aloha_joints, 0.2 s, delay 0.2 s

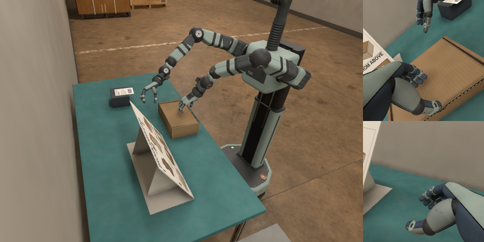R joints 114 26 17 73 -14 2 6, 708 -219 123, 28 59 -76, 95 -29 12, 45, tips 13 10 105, 17 68 106, 3 68 105, -10 68 102. L joints 120 -7 47 86 32 0 5, 541 -96 102, -12 -23 -97, -99 15 9, 49, tips 12 -8 105, 18 -70 105, 3 -70 105, -11 -71 102. Torso joints 753. Base. Camera 1152 774 854, -44 -65 -63, -85 53 5
[2.098, -0.117, 0.828, 1.504, 0.556, -0.006, 0.092, 0.61, 0.012, -0.008, 0.105, 0.018, -0.070, 0.105, 0.003, -0.070, 0.105, -0.011, -0.071, 0.102, 1.998, 0.460, 0.289, 1.270, -0.241, 0.032, 0.102, 0.56, 0.013, 0.010, 0.105, 0.017, 0.068, 0.106, 0.003, 0.068, 0.105, -0.010, 0.068, 0.102, 0.753, 0.000, 0.000, 0.000]

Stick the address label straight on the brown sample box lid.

[2.185, 0.031, 0.779, 1.599, 0.460, -0.069, -0.090, 0.61, 0.013, -0.008, 0.105, 0.018, -0.071, 0.105, 0.003, -0.070, 0.105, -0.011, -0.071, 0.102, 2.011, 0.562, 0.155, 1.349, -0.402, 0.286, -0.161, 0.56, 0.012, 0.010, 0.105, 0.017, 0.068, 0.106, 0.003, 0.068, 0.105, -0.010, 0.069, 0.102, 0.753, 0.000, 0.000, 0.000]
